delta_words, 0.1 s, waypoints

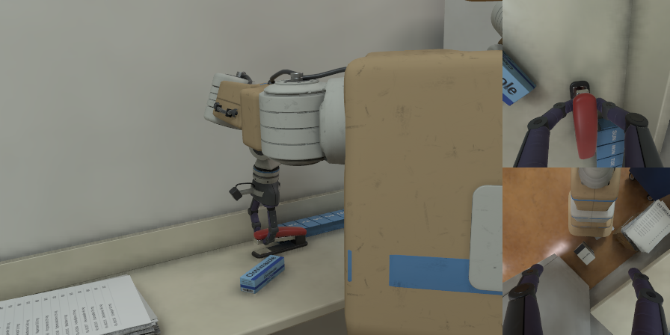R 409 269 806, 0 100 -9, -96 2 27, 126, tips 0 -74 146, 0 74 147. L 5 418 1154, -10 98 18, -48 -21 85, 22, tips 0 20 146, 0 -19 146. Camera 1356, -1 21 98, 100 5 0

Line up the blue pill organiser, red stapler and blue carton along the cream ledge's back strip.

R right 0 tipaway 0i500500500 L left 25 near 18 tipaway 0 close 14t500490497i500514495
